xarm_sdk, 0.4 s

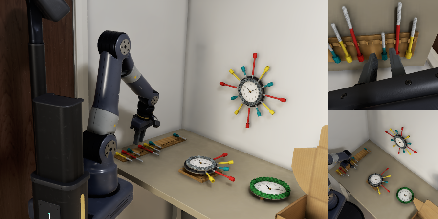R 404 6 880, 8 23 -97, -99 16 -4, 24. Camera -1163 -767 1607, 88 37 -31, 40 -92 4
arm.set_servo_cartesian([403.5, 6.5, 879.8, -177.7, 13.9, -98.9])
arm.set_gripper_position(186)

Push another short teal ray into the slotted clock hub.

arm.set_servo_cartesian([418.2, 49.9, 861.1, -179.8, 17.4, -112.0])
